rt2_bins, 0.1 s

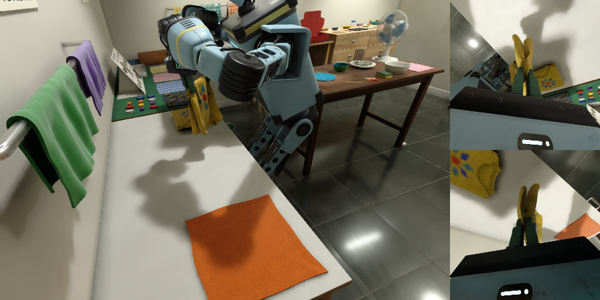R 307 128 1061, 12 17 -98, -82 58 0, 7. L 376 236 1060, -13 -16 -98, 82 -58 -1, 8. Base. Camera 375 1073 1349, -11 -82 -56, -98 17 -5

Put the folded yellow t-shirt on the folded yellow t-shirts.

0 127 125 128 128 128 119 244 131 122 128 127 128 117 245 128 128 128
